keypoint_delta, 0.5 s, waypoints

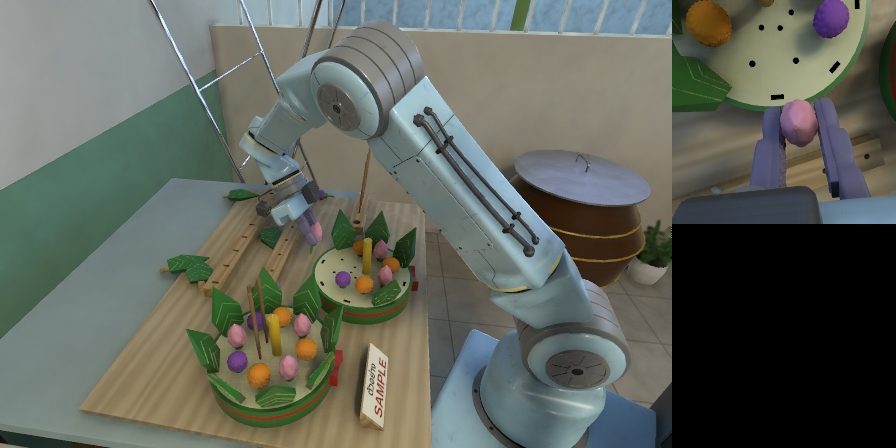R -36 432 601, 46 83 -32, -28 -21 -94, 20. Base. Camera 547, 0 56 83, 100 -1 0

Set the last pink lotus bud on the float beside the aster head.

R522528467541471509535488519 B500500500
